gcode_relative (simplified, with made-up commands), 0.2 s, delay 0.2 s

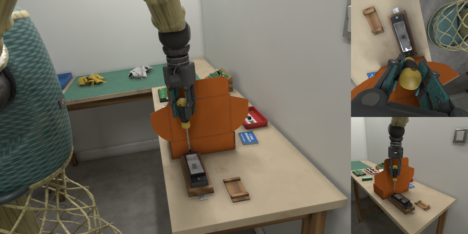R 557 -43 212, 1 6 -100, -82 58 2, 31. Camera 456 -809 549, 9 90 -42, 98 -15 -12

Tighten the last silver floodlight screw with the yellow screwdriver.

G91 G1 X0.3 Y0.9 Z0.1 A0.2 B0.5 C-13.8 S21.6
